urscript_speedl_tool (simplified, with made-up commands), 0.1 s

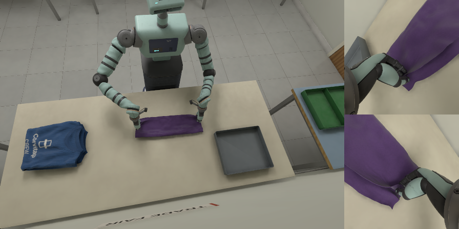R -166 1181 430, -2 93 37, 7 37 -92, 0, tips 13 36 102, 17 46 104, 4 45 103. L 266 1186 493, -3 97 24, -10 -24 97, 11, tips 13 -27 104, 18 -51 106, 3 -51 105. Base. Camera 1202, 6 92 40, 100 -6 0

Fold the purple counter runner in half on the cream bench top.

right: speedl(in_tool([0.000, 0.000, 0.000, 0.00, 0.00, 0.00]), a=5)
right: rq_move(255)
right: set_thumb([0.000, 0.000, 0.000])
right: set_index([0.000, 0.000, 0.000])
right: set_middle([0.000, 0.000, 0.000])
left: speedl(in_tool([-0.001, 0.004, -0.012, -0.31, -0.03, -0.01]), a=5)
left: rq_move(218)
left: set_thumb([0.000, 0.000, 0.000])
left: set_index([0.000, 0.000, 0.000])
left: set_middle([0.000, 0.000, 0.000])
set_base([0.000, 0.000, 0.00])
